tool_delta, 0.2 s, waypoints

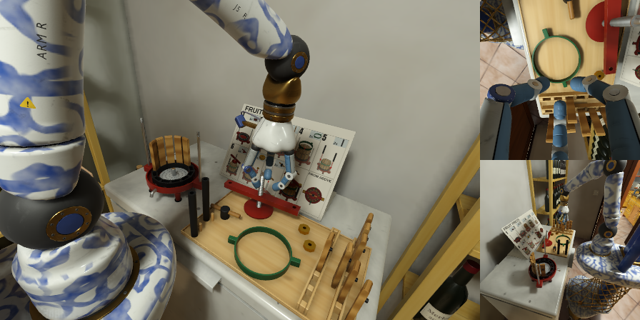R 77 288 414, -2 100 1, 94 1 35, 31, tips 0 -24 147, 20 12 147, -20 12 146. Base. Camera 514, 3 50 87, 100 -5 0

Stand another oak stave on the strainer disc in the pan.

R450546499499499544499i500500500m500500500
